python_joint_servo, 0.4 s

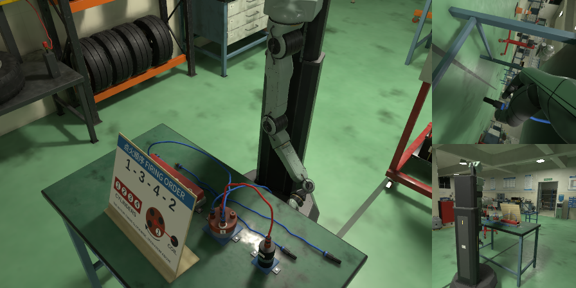R joints -65 -6 56 -82 -69 52, 397 125 500, 55 -73 -42, 80 60 0, 18, tips 20 31 149, 20 83 150, 8 53 90, -13 49 80. Torso joints 553. Base. Camera 1470 389 1920, -68 -35 -64, -45 90 -1
arm.servo_j([-1.138, -0.104, 0.979, -1.429, -1.207, 0.909])
arm.gripper.move(0.018)
arm.move_thumb(0.020, 0.031, 0.149)
arm.move_index(0.020, 0.083, 0.150)
arm.move_middle(0.008, 0.053, 0.090)
arm.move_ring(-0.013, 0.049, 0.080)
torso.move(0.553)
base.move(0.000, 0.000, 0.000)

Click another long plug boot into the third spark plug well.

arm.servo_j([-1.124, -0.105, 0.970, -1.443, -1.195, 0.919])
arm.gripper.move(0.016)
arm.move_thumb(0.020, 0.031, 0.148)
arm.move_index(0.020, 0.081, 0.149)
arm.move_middle(0.008, 0.053, 0.089)
